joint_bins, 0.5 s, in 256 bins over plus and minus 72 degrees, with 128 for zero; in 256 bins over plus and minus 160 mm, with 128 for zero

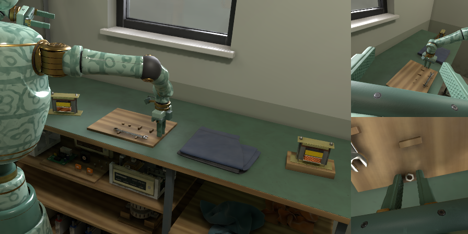R joints 94 72 -123 82 -104 65 -90, 419 -526 28, 0 -1 -100, 99 -15 0, 23. L joints 113 50 -87 136 61 -27 -126, 400 -11 471, 38 -91 -18, -92 -35 -15, 110. Torso joints 342. Base. Camera -1065 -927 815, 89 20 -42, 25 -97 7

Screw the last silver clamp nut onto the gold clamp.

128 128 128 127 128 128 127 0 128 128 128 128 128 128 128 255 128 128 128 128
